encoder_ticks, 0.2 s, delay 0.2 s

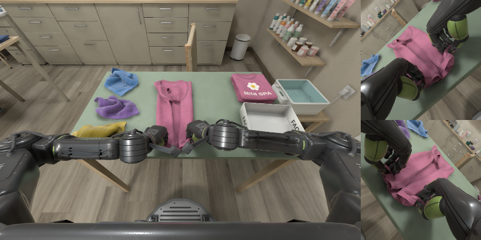R joints 57 41 -81 131 27 -76 66, 383 -51 16, 4 6 -100, 91 41 6, 0, tips 18 46 120, 21 61 125, 4 60 124, -13 58 122, -27 60 109. L joints 57 41 -85 137 21 -86 81, 363 69 15, 5 -7 -100, -98 21 -6, 0, tips 17 -45 120, 21 -60 125, 4 -60 123, -13 -58 122, -28 -60 109. Torso joints 360. Base. Head 0 52. Camera 95 0 521, 62 0 -79, 0 -100 0
2696,2511,1126,3539,2360,1187,2799,0,18,46,120,21,61,125,4,60,124,-13,58,122,-27,60,109,2701,2513,1077,3602,2289,1067,2975,0,17,-45,120,21,-60,125,4,-60,123,-13,-58,122,-28,-60,109,360,0,0,2048,2047,2639

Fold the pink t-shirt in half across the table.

2696,2506,1125,3528,2362,1191,2796,0,19,64,110,20,44,118,4,52,121,-13,56,122,-27,58,109,2701,2510,1077,3589,2292,1075,2971,1,19,-64,111,20,-44,119,4,-53,121,-13,-57,121,-28,-57,109,359,0,0,2048,2047,2639
